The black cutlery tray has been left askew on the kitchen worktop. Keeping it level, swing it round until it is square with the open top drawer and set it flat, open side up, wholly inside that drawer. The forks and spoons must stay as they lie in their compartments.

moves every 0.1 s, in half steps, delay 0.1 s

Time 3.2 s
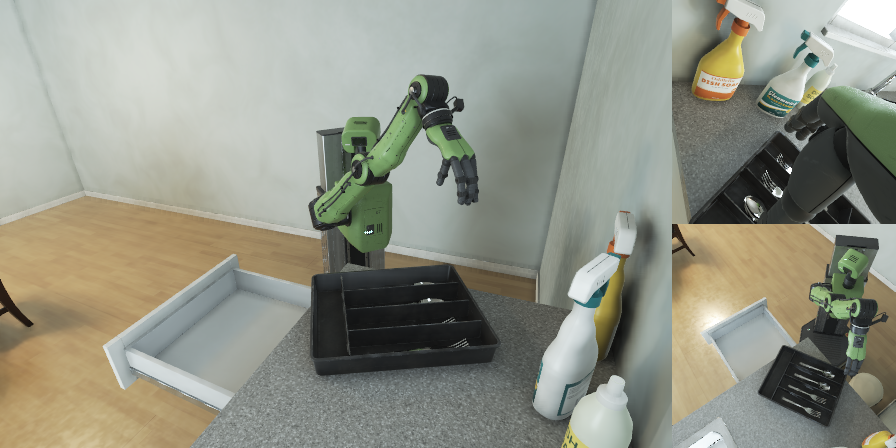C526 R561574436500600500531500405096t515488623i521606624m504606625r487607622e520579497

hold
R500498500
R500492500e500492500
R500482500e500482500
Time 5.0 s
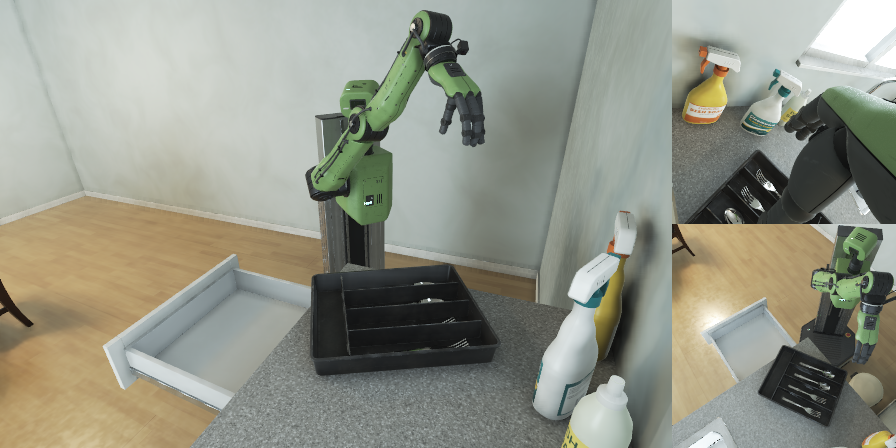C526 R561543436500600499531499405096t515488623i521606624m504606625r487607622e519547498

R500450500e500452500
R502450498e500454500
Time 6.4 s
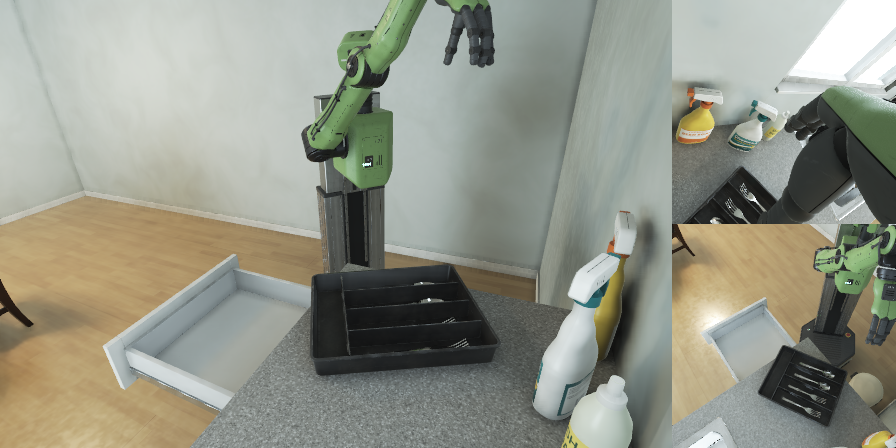C526 R561508436500600499531499405096t515488623i521606624m504606625r487607622e520512498

R500478498e502480494
R500488500e500490498
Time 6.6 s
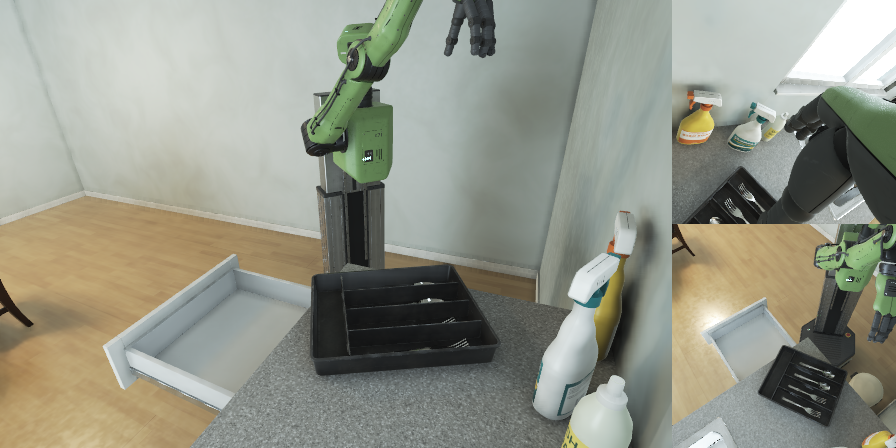C526 R561505436500600500531500405096t515488623i521606624m504606625r487607622e520509497

hold
hold
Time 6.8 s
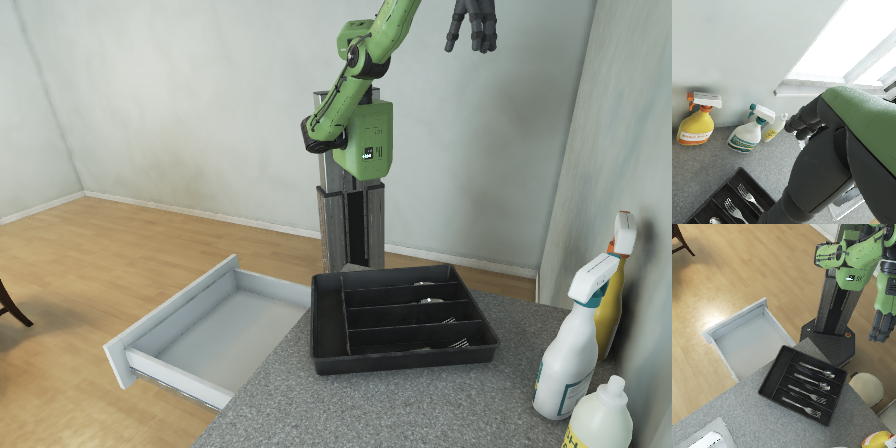C526 R561503436500600500531500405096t515488623i521606624m504606625r487607622e520508497

hold
hold
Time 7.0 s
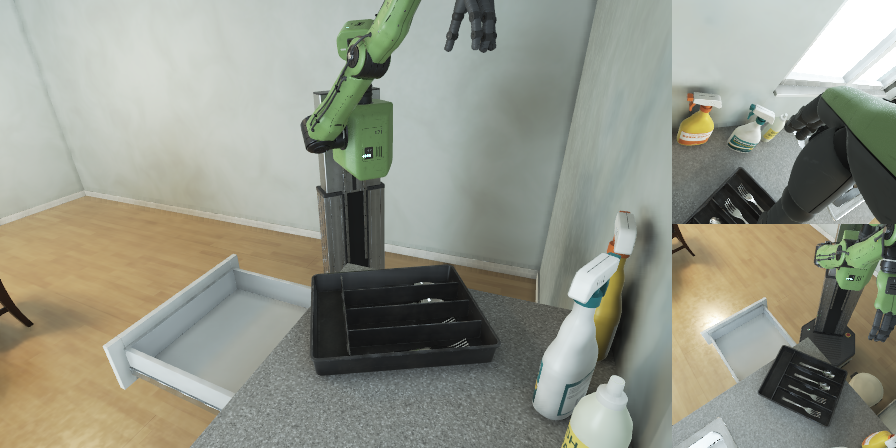C526 R561503436500600500531500405096t515488623i521606624m504606625r487607622e520508497

R500506494t500507501i500493501m500492500r500493500
R500516486502500498500t500506502i500495502m500498501r500494500
R497538466504502496500t501530504i499483503m500490500r500492500
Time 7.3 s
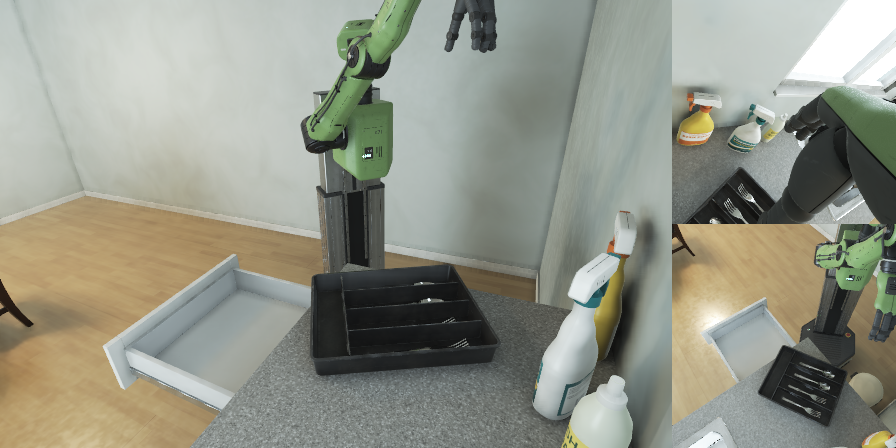C526 R561504436500600500531500405096t515489624i521604625m504605625r487605622e520508497

R495562448506502492500t500505500i500495500m500496500
R491582438506502490500i500499499r500496500
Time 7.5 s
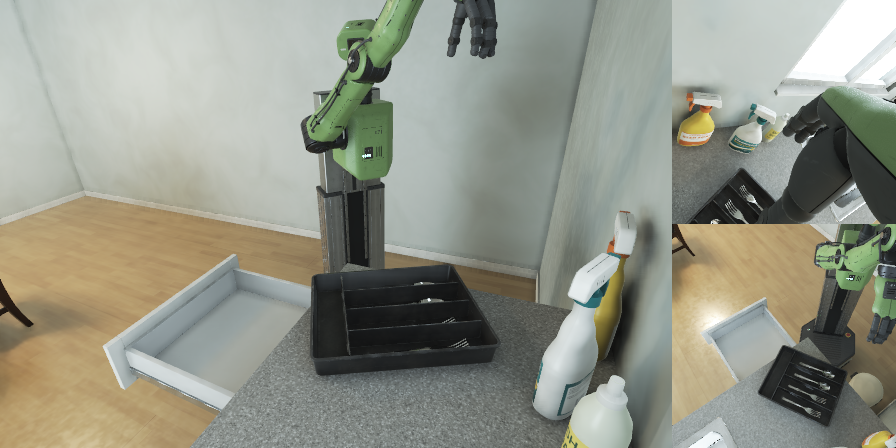C526 R561507433501600501531501405086t515498626i521598626m504601626r488600622e520512493

R487594436504504490500t500494499i500504499m500498500
R483596442504504490500t501526499i500486501m500489500
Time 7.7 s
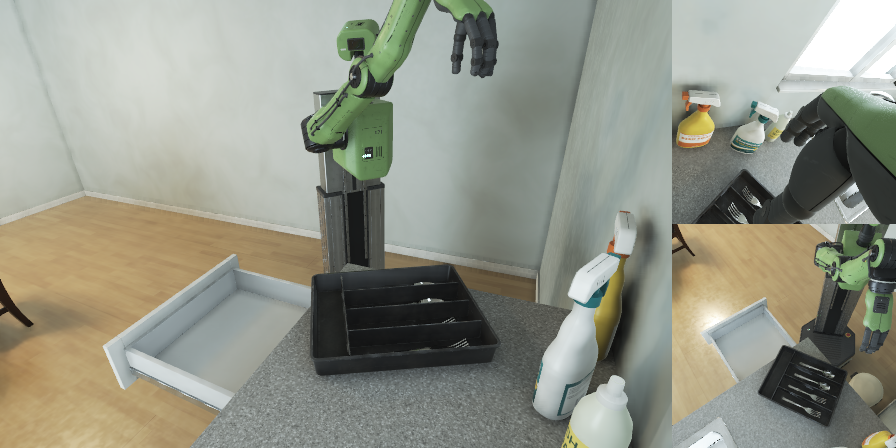C526 R560512429504600503530501405074t515506626i521592627m504597626r488597622e521521486

R481598450502506490500t500498500i500500499m500498500
R479600458500506490500t500510500i500494500m500498500
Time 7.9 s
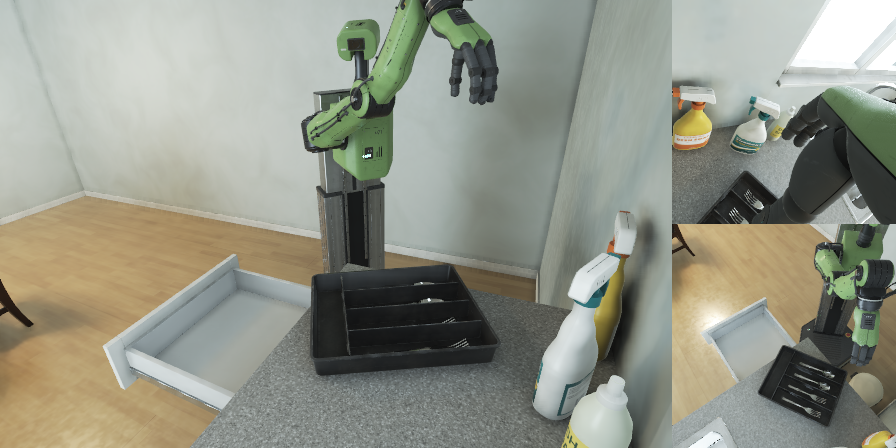C526 R559525420509600505529502404072t515506626i521592626m504594626r488596622e520533480

R477604462498506490500t499483499i500509499m500505500
R473606470498508492500t500490498
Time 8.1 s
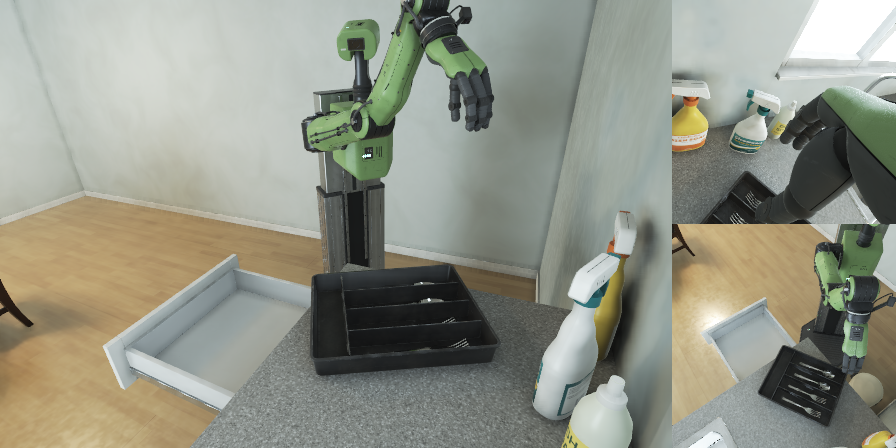C526 R557535416512599504526501404068t515508626i521590626m504593626r488596622e520545475

R470606477498508492500
R468604485498508494500
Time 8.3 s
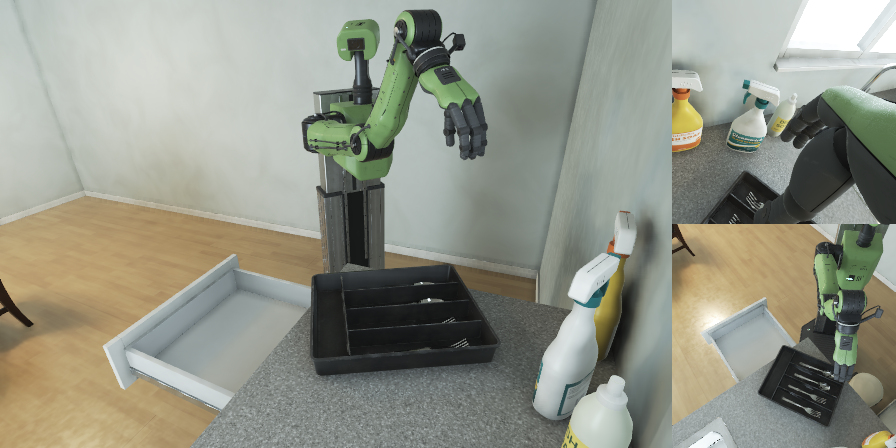C526 R554546412516599503524499403077t515502626i521594626m504595626r488596622e519557473

R466606491498510494500
R464608495498510494500t500499500
